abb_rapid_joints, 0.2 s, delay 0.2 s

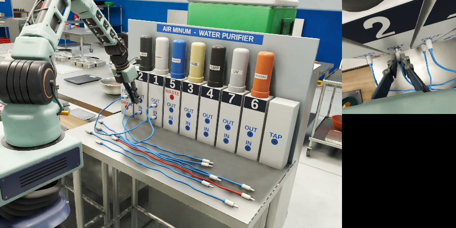R joints -39 47 -20 89 8 24 21, 651 234 122, 42 0 -91, 0 -100 0, 13. Torso joints 439. Base. Camera -316 -682 563, 76 55 -36, 60 -80 5
MoveAbsJ [-38.8,46.9,-20.2,88.5,8.2,24.2,20.9], vmax, fine, tool0;
g_MoveTo 13.2;
Set_torso [438.8];
Set_base [0.0,0.0,0.0];

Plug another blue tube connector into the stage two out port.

MoveAbsJ [-38.0,47.4,-20.0,87.5,8.2,24.0,20.6], vmax, fine, tool0;
g_MoveTo 0.5;
Set_base [0.1,0.0,0.0];
